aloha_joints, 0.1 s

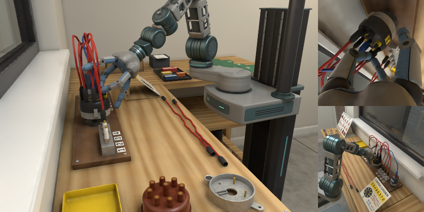R joints 58 -88 11 123 11 -9 -87, 634 65 1013, 79 23 -57, -35 93 -10, 5, tips 0 -11 156, 97 0 156, 0 13 157, -97 0 155. Torso joints 573. Base. Camera 755 963 1283, -32 -88 -36, -94 34 -2
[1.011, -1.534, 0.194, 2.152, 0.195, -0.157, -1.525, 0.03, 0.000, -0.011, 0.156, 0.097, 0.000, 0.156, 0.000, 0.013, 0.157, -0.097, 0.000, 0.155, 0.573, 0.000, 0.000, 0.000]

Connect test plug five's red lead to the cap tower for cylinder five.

[1.011, -1.533, 0.198, 2.152, 0.195, -0.159, -1.525, 0.00, 0.000, 0.000, 0.150, 0.097, 0.000, 0.156, 0.000, -0.006, 0.145, -0.097, 0.000, 0.155, 0.573, 0.000, 0.000, 0.000]
